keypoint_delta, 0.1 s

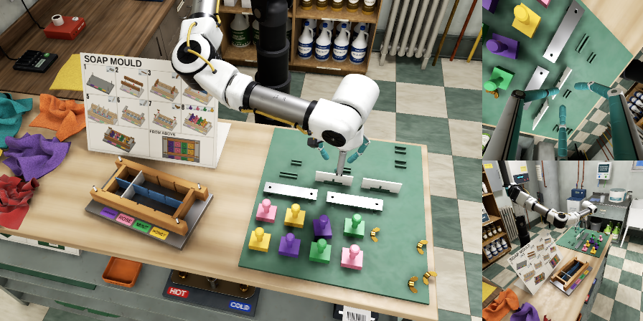R 201 815 658, 4 97 22, 20 -23 95, 43, tips 0 -15 200, 30 18 200, -29 17 200. Base. Camera 914, -5 76 64, 100 6 0

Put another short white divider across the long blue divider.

R507516501499501494503499502t500499500i500500500m500500500 B500500500
